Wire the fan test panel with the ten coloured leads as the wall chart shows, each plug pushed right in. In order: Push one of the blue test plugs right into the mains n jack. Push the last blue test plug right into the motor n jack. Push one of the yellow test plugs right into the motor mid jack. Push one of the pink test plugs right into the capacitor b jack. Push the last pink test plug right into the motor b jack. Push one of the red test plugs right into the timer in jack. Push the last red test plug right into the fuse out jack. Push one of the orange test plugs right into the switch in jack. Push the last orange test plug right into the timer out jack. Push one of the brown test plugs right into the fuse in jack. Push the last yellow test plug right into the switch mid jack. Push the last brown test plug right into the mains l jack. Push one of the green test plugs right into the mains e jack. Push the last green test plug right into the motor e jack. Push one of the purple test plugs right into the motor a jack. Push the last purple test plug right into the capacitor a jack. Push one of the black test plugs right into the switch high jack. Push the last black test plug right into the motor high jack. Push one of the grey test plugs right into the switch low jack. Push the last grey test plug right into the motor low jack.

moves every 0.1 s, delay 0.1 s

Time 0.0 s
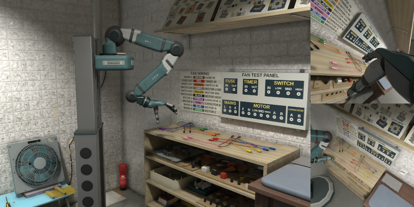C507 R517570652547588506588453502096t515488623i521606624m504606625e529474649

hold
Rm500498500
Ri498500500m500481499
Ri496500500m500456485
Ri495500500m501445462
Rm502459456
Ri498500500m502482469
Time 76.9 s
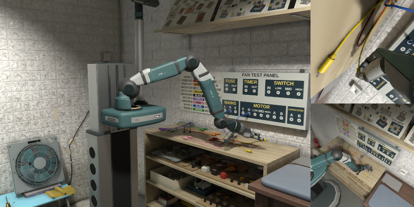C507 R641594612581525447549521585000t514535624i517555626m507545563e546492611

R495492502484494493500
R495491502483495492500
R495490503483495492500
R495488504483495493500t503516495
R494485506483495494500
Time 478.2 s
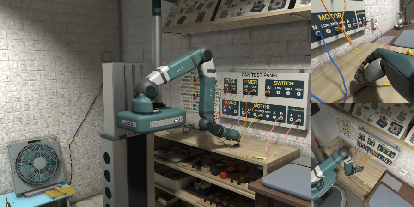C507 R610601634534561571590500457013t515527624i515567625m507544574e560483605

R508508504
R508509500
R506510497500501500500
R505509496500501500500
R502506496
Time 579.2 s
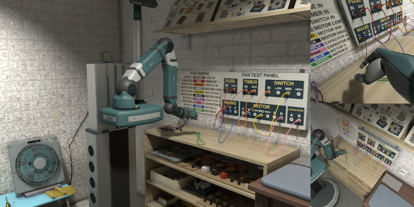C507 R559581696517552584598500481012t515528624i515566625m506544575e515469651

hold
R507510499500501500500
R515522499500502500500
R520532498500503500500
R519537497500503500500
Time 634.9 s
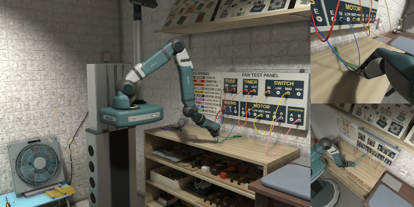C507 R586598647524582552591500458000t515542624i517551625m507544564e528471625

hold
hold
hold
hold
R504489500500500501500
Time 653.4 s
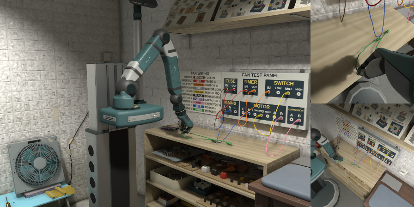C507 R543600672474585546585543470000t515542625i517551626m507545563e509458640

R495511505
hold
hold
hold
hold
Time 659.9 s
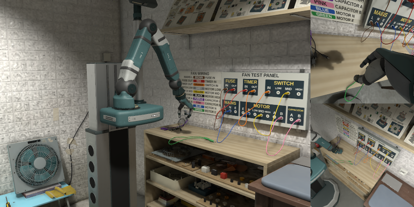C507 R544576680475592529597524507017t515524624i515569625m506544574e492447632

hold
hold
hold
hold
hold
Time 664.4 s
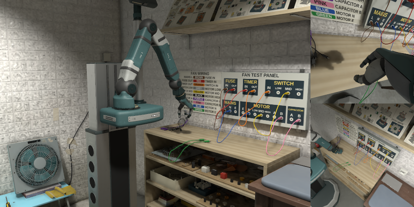C507 R544576680475592529597524507017t515524624i515569625m506544574e492447632

hold
hold
hold
hold
hold
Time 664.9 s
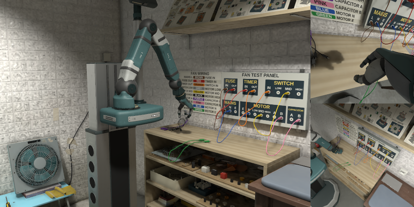C507 R544576680475592529597524507017t515524624i515569625m506544574e492447632

hold
hold
hold
hold
hold
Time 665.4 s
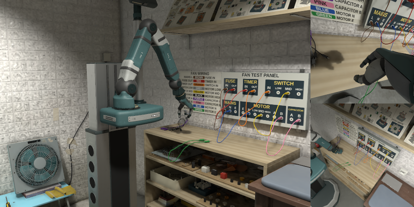C507 R544576680475592529597524507017t515524624i515569625m506544574e492447632

hold
hold
hold
hold
hold
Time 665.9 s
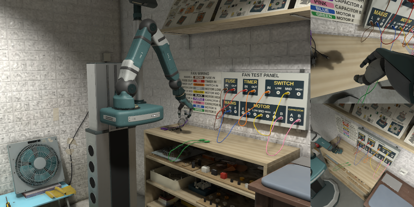C507 R544576680475592529597524507017t515524624i515569625m506544574e492447632

hold
hold
hold
hold
hold
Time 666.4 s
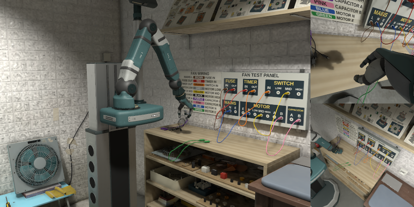C507 R544576680475592529597524507017t515524624i515569625m506544574e492447632

hold
hold
hold
hold
hold
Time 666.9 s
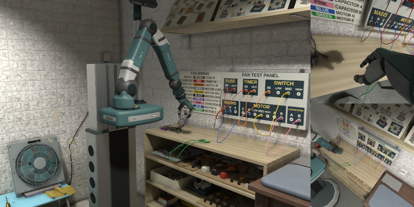C507 R544576680475592529597524507017t515524624i515569625m506544574e492447632

hold
hold
hold
hold
hold
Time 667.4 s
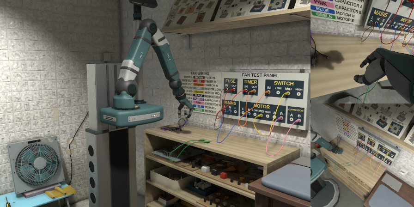C507 R544576680475592529597524507017t515524624i515569625m506544574e492447632

hold
hold
hold
hold
hold
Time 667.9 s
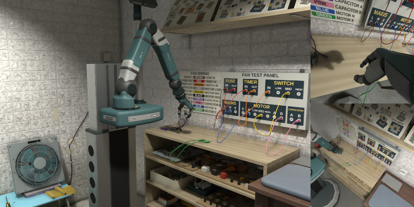C507 R544576680475592529597524507017t515524624i515569625m506544574e492447632

hold
hold
hold
hold
hold
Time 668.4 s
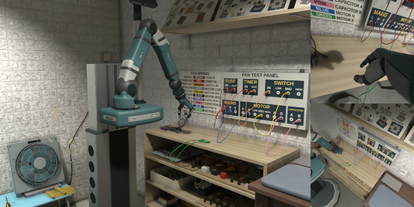C507 R544576680475592529597524507017t515524624i515569625m506544574e492447632

hold
hold
R503502498499497498500t500504499i500497499
R505505496498493496500t501516496i502485496m500500498
R508508494496490493500t500505499i500495499m500500501
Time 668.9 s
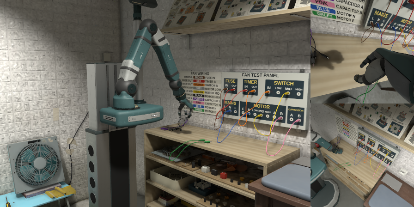C507 R545576679476593528597523509014t515526624i516568625m506543574e492447632

R510510493495487492500t501516496i502485496m500500498
R511511492494486491500t500499501i500502501m500500501
R512511492494485490500t501510497i501490497m500500498
R512511492493485490500t499489503i498511503m500500502
R511511491493486490500
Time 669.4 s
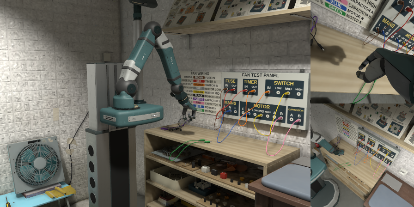C507 R551582675486598513594509532000t516539621i517555622m506543572e498450634

R511511491493486490500
R510511491493486490500
R511511492492486490500
R511511491492487490500
R510511491492487490500
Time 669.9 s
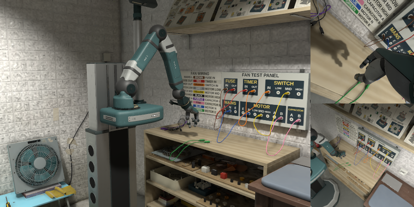C507 R558588670503600497583499556012t515528624i515566625m506544575e505454636

R510511492491487490500
R510512492491487490500
R510512492491487490500
R510511491491487490500
R510511491490488490500
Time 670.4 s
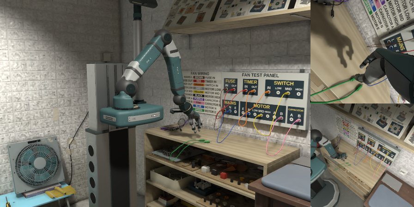C507 R564594665524596484566496575012t515527624i515566625m506544575e512459638

R510511492491489491500
R509510493492490492500
R506508494493492493500
R504505496495495495500
R502502498
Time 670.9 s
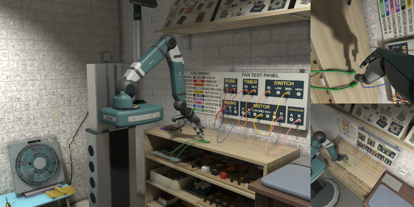C507 R569599661542588476551500586012t515527624i515566625m506544575e518465639

R501501499499499499500
hold
hold
R499508498
R498515497500501500500
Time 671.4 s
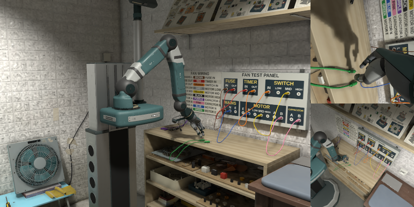C507 R570600661544586475550500587012t515527624i515566625m506544575e519466639

R499516498
R500513499
R500508499
hold
R499501500
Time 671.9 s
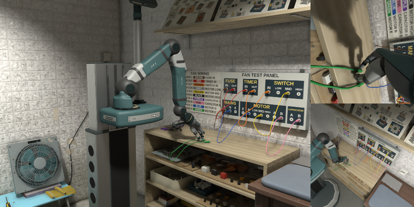C507 R569606660544586475550500586012t515528624i515567625m506544575e523472641

hold
Rt501505500i500496500
hold
Ri500496500
Rt501505500i501495500
Ri501495500
Rt501505500i501494500
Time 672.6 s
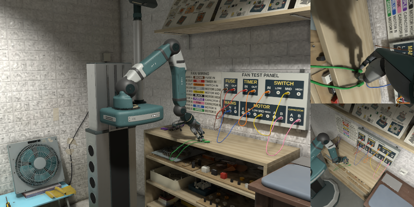C507 R569606660544586475550500587007t515532624i515564626m506543575e523472641

Rt500503500i500493500
Rt500503499i500495498m500500499
Rt501506498i502492497m500500497
Rt501509497i502491496
R500501500m500500497
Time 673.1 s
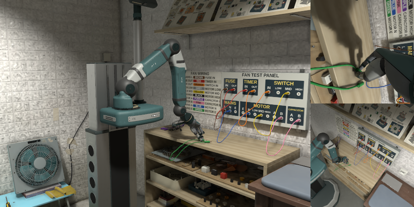C507 R569606660544586475550500587001t515535624i516559625m506544574e523472641

R501501507498495497500t501508498i501493498m500500497
R502502514496491493500m500500497
R503502517496489491500m500500497
R503502518496489490500m500500497
R503502519496489490500
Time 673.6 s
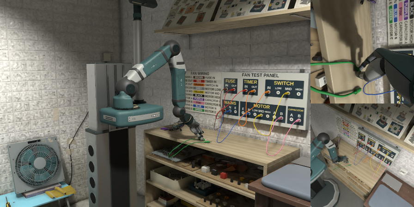C507 R571606665553581477541500591000t514536624i516558625m506544569e524474644

R503502518496490489500t503508497m500500497
R503502518497490489500
R503502518497491489500m500500497
R503503518497491488500
R503503517498492489500t502505499i501495499
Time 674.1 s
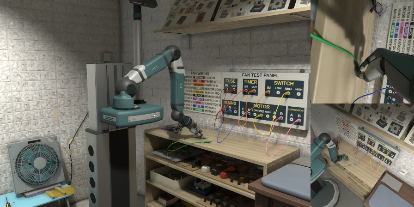C507 R573607675572567483523500597000t515537623i516558625m507544565e525480650

R502502511499495493500t500502500i500498500m500500501
Rt500499500i500501500
R499501501
R499501501
Rt502503499i501496499m500500509
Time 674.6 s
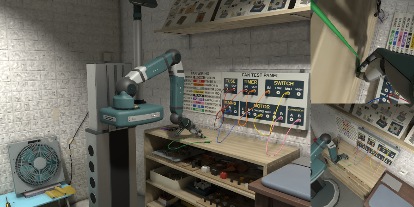C507 R575607679580559488515500599002t514535624i516560625m507544565e526485654

Rt502508498i501492498m500500506
Rt502509498i501491498m500500501
Ri501491497
Rm500500497
Rm500500497
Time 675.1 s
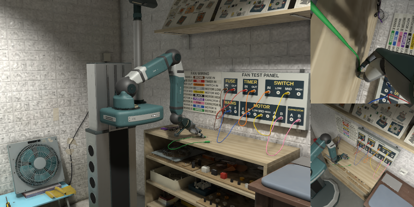C507 R574607680580559488515500599000t514536624i516558625m507544569e526485654

Rt502509498m500500497
hold
Rm500500497
R499498500t503512496i502488496m500501498
R498493500t503513495m500501498
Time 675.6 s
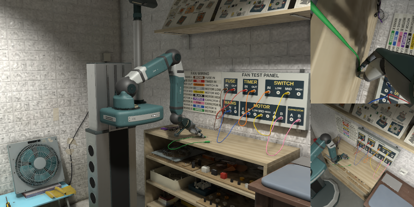C507 R574607680580559488515500599000t514536624i516558625m507544565e526485654

R497487500t502512496i502489496
R497483500t501507498i501493498
R499486500t501505499i501494499
R500493500i501494498
Rm500500501
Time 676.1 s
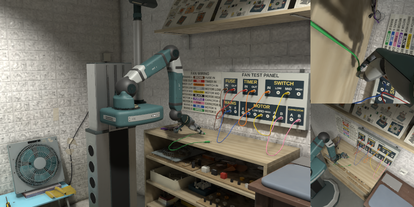C507 R573601680580559488515500599000t514536624i516558626m507545563e523479652

hold
hold
R499492497496498499500
R498484493492497499500
R498475489489496499500
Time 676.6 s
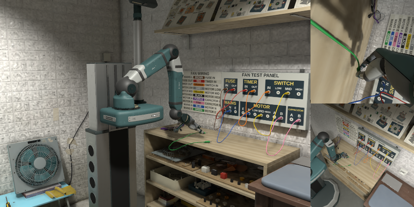C507 R573599679580558488514502599001t515536624i516558625m507545564e522477651

R498471486486494498500
R500471482484494498500t501508497i501493498
R503474479484494498500t501507498i501494499
R506478475484494498500i501493498
R508482472483494498500i501493498
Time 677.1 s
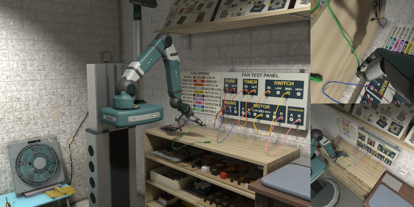C507 R573585671584552482504527596000t515537624i516559626m507545564e512461642

R510482470483494499500t500506498
R511483470483494499500
R513485471483494499500t500508497i501492497m500500499
R517487473484493500500t500509497i501490497
R522489476484493500500t501510497i502489496
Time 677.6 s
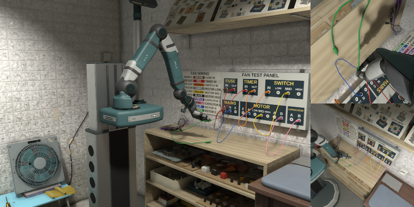C507 R578575656587543477494556583000t514536624i516558626m507545564e505453631

R525492479485492499500t501509498i502491497
R527493482485491499500t500506499i501494498
R529494485485490500500
R532495498487489499500
R534497512489488498500t501506498m500500501
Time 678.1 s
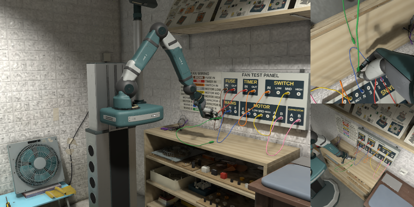C507 R592570646591536481482577561000t514536624i516558625m507545563e506452626

R535498524492488498500
R534499531494490498500t501507498i501493498
R533499535497492499500
R531498537499494499500t502509497i502490497m500500499
R523498540500494499500t502510496i502489496
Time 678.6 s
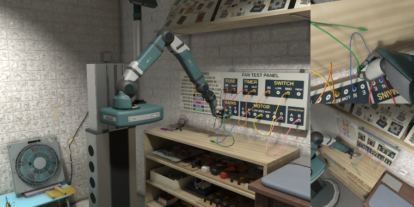C507 R611569659595532495474585546000t514536624i516558626m507545564e515460631

R514498541500494500500t502512496i502487496
R507498536500495500500t502513496i502486495
R502500528500496500500t502515495i502485494
R500501519500497500500t502512496i502487495
R500500512t501508498i501492497
